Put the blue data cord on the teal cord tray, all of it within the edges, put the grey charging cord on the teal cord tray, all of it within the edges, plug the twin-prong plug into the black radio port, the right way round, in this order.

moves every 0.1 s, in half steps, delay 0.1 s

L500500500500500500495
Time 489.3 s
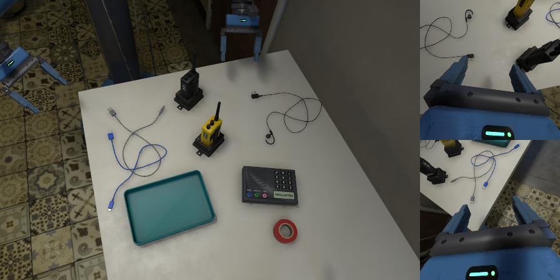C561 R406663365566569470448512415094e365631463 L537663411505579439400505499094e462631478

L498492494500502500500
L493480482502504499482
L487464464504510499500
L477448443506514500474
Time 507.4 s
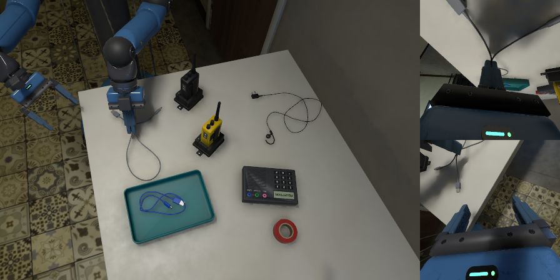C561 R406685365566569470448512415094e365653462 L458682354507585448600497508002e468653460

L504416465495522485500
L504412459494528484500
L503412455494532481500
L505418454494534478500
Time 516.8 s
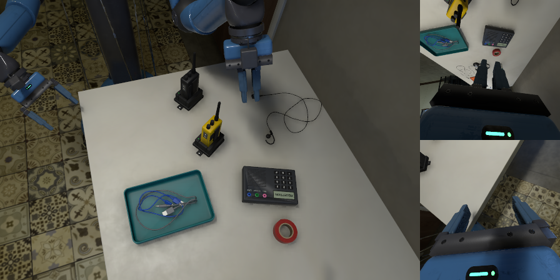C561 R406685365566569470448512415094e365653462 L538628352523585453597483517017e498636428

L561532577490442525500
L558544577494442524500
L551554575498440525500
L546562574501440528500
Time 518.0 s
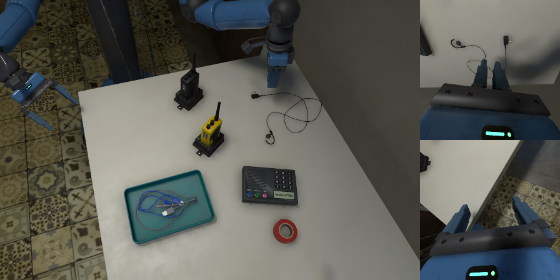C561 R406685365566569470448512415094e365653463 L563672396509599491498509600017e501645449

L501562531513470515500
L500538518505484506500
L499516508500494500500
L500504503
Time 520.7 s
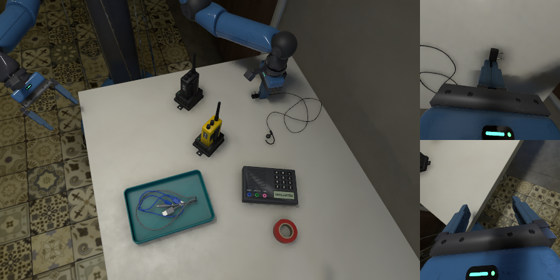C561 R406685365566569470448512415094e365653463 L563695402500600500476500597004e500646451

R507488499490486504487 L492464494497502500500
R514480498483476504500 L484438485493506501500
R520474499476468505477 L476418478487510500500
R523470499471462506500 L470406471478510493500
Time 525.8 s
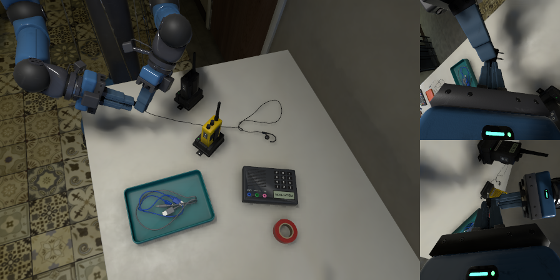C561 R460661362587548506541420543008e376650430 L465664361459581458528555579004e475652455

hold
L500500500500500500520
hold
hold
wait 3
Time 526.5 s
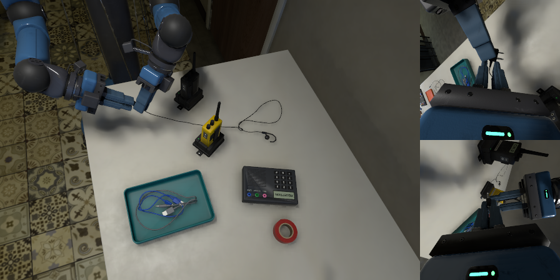C561 R460661362587548506541420543008e376650430 L465664361459581458528555579024e475652455

L504492502499500498500
L514482504497498497500
L529468506496496495500
L548448509495494494500
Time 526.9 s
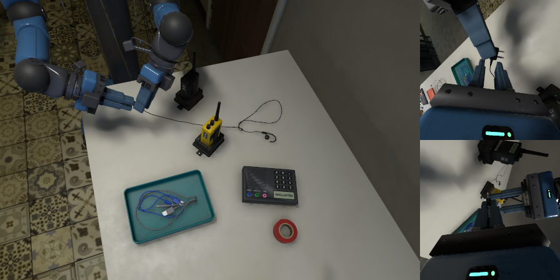C561 R460661362587548506541420543008e376650430 L467662361460581457528556578024e475652455

R504502502503502503500 L562438510494492490503
R508504503508506509500 L570436511492490488500
R515508508519512516500 L577438510492490488504
R525514513529520525500 L584444512492490488500
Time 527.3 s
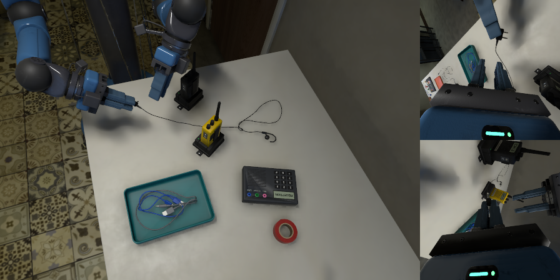C561 R462662363585552505546420537008e377650429 L482647363470581449527558577028e480650451

R532516515537524531500 L588450514491488489500
R533518517542526533500 L591460514488488489500
R533518519543526534500 L594468514488488486500
R533518519543528537500 L597476517491490487500
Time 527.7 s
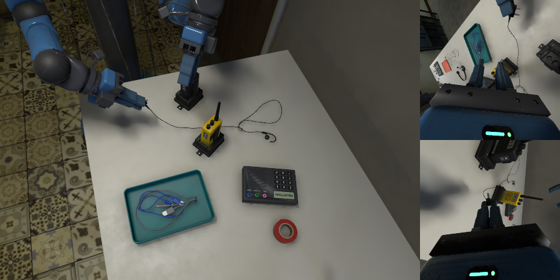C561 R468665366574566508566425509008e382648426 L499638366479579442526561575028e484649449

R533516519543528537500 L598486518495490488500
R532516522543528534500 L599494520496490490500
R532516522543528534500 L599500523496490490500
R532514522543526537500 L600506524495490488500
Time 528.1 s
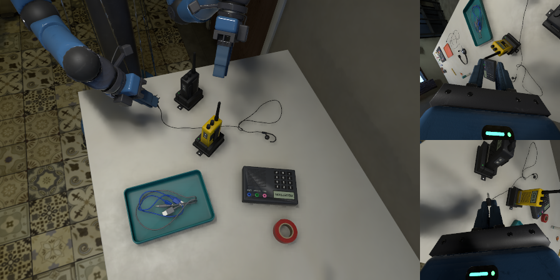C561 R475669371557580518581449472008e393643420 L520635370491577437526563573028e491648449

R532512522541526536500 L596510525492490488500
R531512524540526531500 L589512523492490488500
R524508519534522527500 L574512521494492490500
R516504513523514520500 L551508514496494493500
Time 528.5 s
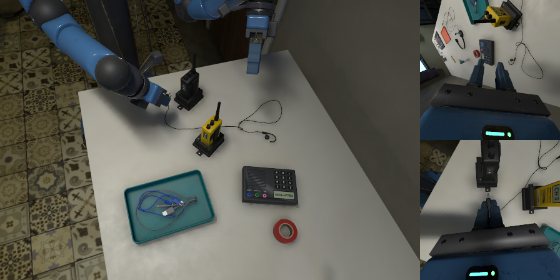C561 R483673376538585537581489442008e406632411 L544637376503574433526564572028e497648454

R508502506512508511500 L528504508499496496500
R503500503505504503500
hold
hold
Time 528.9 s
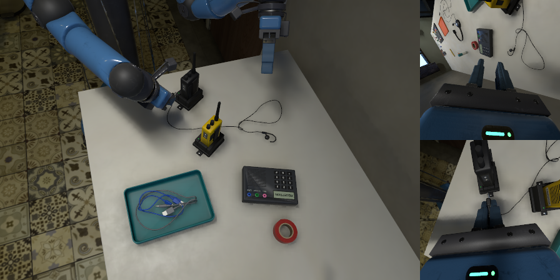C561 R485673377534584543578500437008e409629409 L549638378506573432526565572028e498647454

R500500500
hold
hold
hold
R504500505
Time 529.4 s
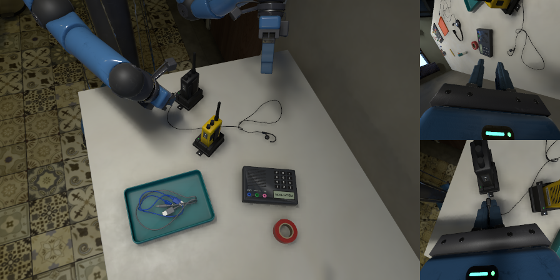C561 R485673377534584543578500437008e409629409 L549638378506573432526565572028e497647454

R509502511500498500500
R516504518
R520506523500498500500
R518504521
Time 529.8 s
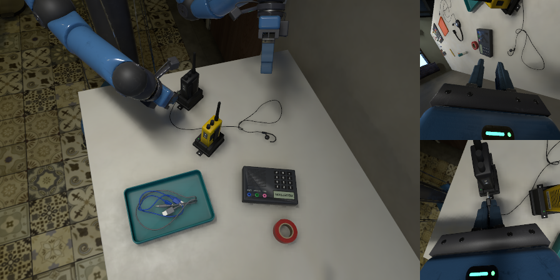C561 R487674379534584543578500438008e410629410 L549638378506573432526565572028e497647454

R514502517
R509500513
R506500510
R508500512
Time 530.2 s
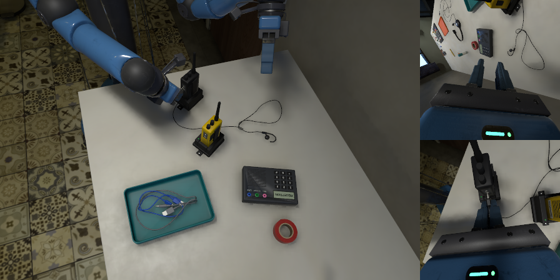C561 R490674383533584542578500438008e411629412 L549638377506573432526564572028e497647454

R508500512
hold
hold
R505500509502498499500
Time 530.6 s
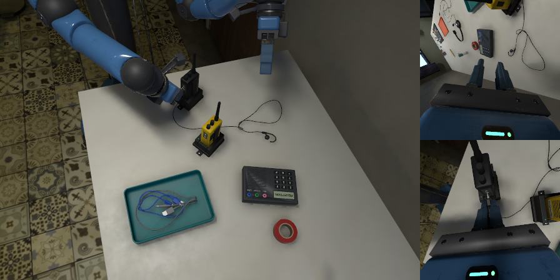C561 R490674383533584542578500438008e411629412 L549638377506573432526564572028e497647454

R502500506
R500500503500498500500
R497498500495500504500
R496498498491500508500
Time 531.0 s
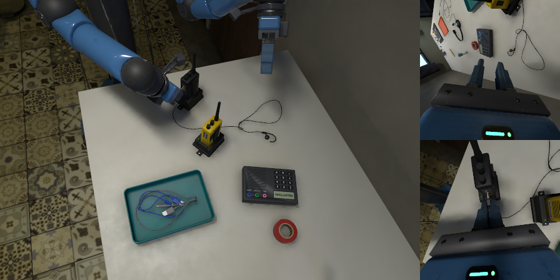C561 R490674383532585542579500439008e412629412 L549638378506573432526564572028e498647454

R497500497487500509500
R497498497487500509500
R497498500489500509500
hold
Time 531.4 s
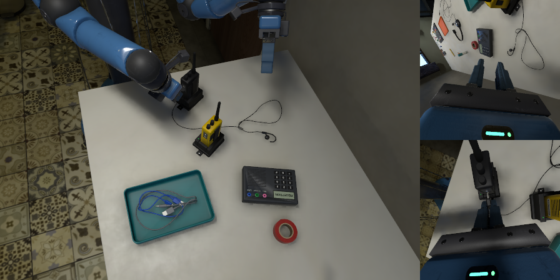C561 R489674382527590535579500439008e412629413 L549638378506573432526565572028e498647454

hold
hold
hold
R500500503
R502500506
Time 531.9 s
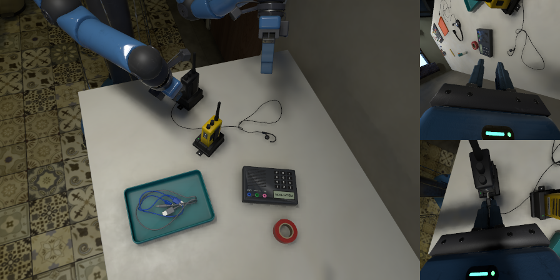C561 R489674382525591533579500439008e413629414 L549638378506573432526565572028e497647454

R505498509
R507498508
R504500505
hold
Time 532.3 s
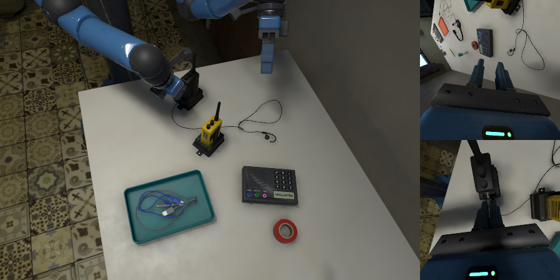C561 R490674384525591533579500439008e413629415 L549638377506573432526565572028e497647454

hold
R504500507
R508500512
R509500513503500497500
R508500512506500495500
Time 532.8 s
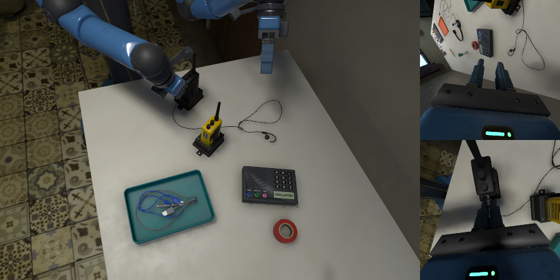C561 R491674385525591533579500438008e414629415 L549638377506573432526564572028e497647454

R508500512505498496500
R510500512500494500500
R509498513498496501500
R509498513498498501500
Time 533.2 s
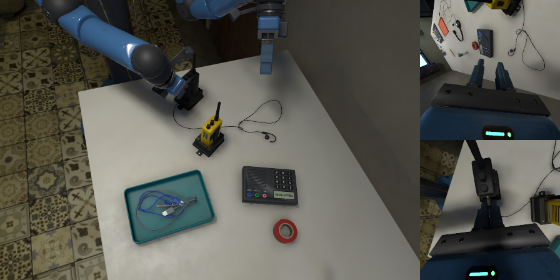C561 R491674385525591533580500440008e414629415 L549638377506573432526564572028e497647454

R509500513498500501500
R509500513500502500500
R509500513502504499500
R509500513503504497500
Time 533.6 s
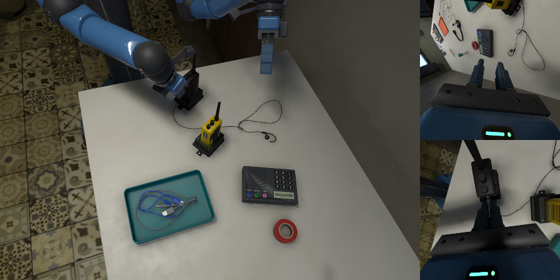C561 R491674385525592532579500438008e414629416 L549638377506573432526564572028e497647454

R509500513505502496500
R509500513505500496500
R509500511505498496500
R508500509503496497500
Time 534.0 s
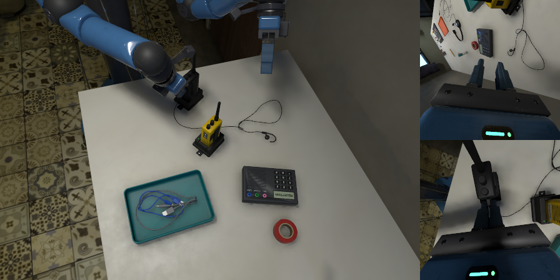C561 R492674386526591533578500438008e414630416 L549638377506573432526564572028e497647454

hold
R508500512500498500500
hold
hold
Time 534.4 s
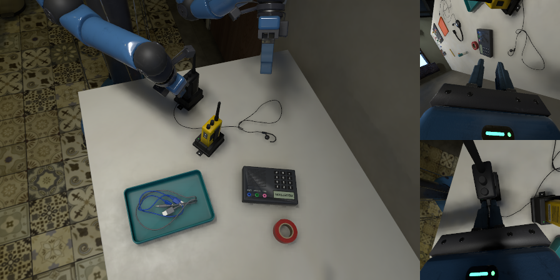C561 R492674386526591533579500438008e414629415 L549638377506573432526564572028e497647454

hold
R505500506
R503500503500500500500
R500500500
R497500497
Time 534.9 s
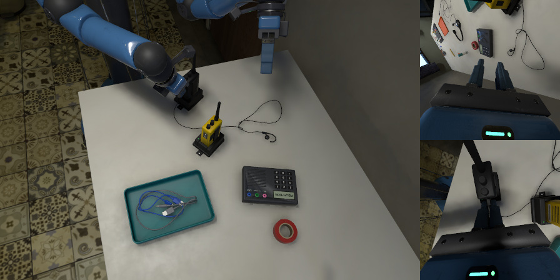C561 R492674386525591533579500438008e414629415 L549638378506573432526565572028e497647454

hold
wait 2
R500500500
R501500502498500501522
hold
